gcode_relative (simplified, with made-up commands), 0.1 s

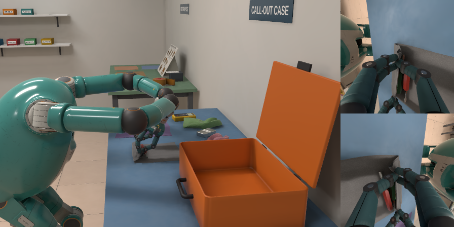R 431 -102 845, -54 0 -84, -84 0 54, 0, tips 0 -6 146, 12 3 147, -12 4 146. L 433 45 842, -54 0 -84, 84 1 -54, 0, tips 0 5 145, 12 -6 146, -12 -6 147. Base. Camera 346 -1591 1419, 13 95 -27, 99 -14 -1

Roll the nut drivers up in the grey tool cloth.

G4 P0
